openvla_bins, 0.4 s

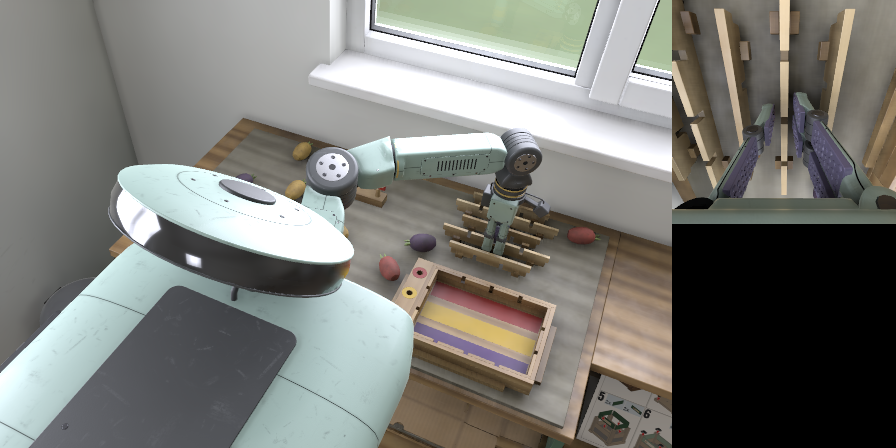R 346 37 1354, -1 71 70, -44 63 -64, 20. Base. Camera 1014, 0 -71 -70

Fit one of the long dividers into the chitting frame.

128 128 128 128 128 128 1 128 128 128
